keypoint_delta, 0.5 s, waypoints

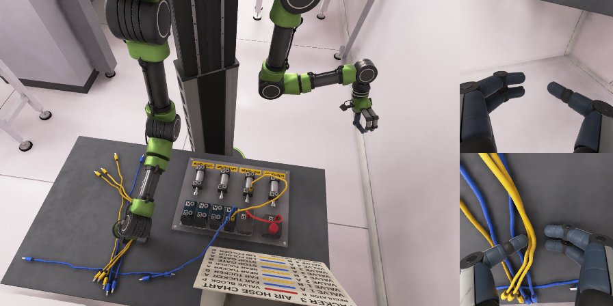R -350 1072 237, 0 100 0, 99 0 -14, 23, tips 0 -20 129, 12 20 131, -12 20 130. L 558 829 592, 18 47 -86, 2 88 48, 31, tips 0 24 129, 12 -24 130, -12 -24 130. Base. Camera 1073, 2 86 51, 100 -2 0

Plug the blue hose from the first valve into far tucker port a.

R500500500515500498485500502t500508500i500491500m500492500 L500500500501504502500496498t500500500i500500500m500500500 B500500500
